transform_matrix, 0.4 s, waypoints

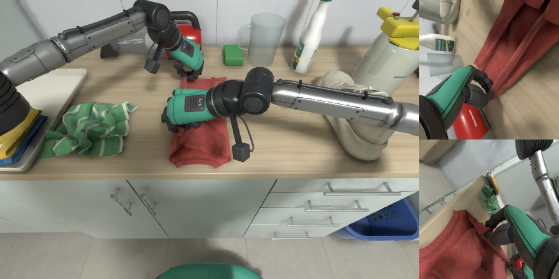R 450 74 927, 39 26 -88, -9 97 25, 0, tips 15 40 124, 23 53 125, 6 54 124, -10 43 56, -22 42 51. L 677 77 916, 47 26 -84, -1 96 29, 0, tips 16 -41 122, 23 -56 124, 6 -55 124, -10 -43 56, -22 -42 51. Base. Head 0 46. Camera 130 0 1295, 61 0 -80, 0 -100 0
right matrix: -0.915 -0.093 0.392 0.450 0.014 0.965 0.262 0.074 -0.402 0.245 -0.882 0.927; gripper: 0.000; thumb: 0.015 0.040 0.124; index: 0.023 0.053 0.125; middle: 0.006 0.054 0.124; ring: -0.010 0.043 0.056; little: -0.022 0.042 0.051
left matrix: -0.884 -0.008 0.468 0.677 0.130 0.956 0.262 0.077 -0.449 0.292 -0.844 0.916; gripper: 0.000; thumb: 0.016 -0.041 0.122; index: 0.023 -0.056 0.124; middle: 0.006 -0.055 0.124; ring: -0.010 -0.043 0.056; little: -0.022 -0.042 0.051
base: 0.000 0.000 0.000
head: 0.001 0.801

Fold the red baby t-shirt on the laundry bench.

right matrix: -0.928 -0.116 0.353 0.449 -0.001 0.951 0.310 0.063 -0.372 0.288 -0.883 0.919; thumb: 0.018 0.058 0.116; index: 0.021 0.042 0.121; middle: 0.005 0.046 0.120; ring: -0.010 0.044 0.056; little: -0.021 0.042 0.051
left matrix: -0.882 -0.018 0.471 0.678 0.147 0.939 0.312 0.071 -0.448 0.344 -0.825 0.912; gripper: 0.001; thumb: 0.016 -0.043 0.121; middle: 0.006 -0.054 0.123; little: -0.021 -0.041 0.051
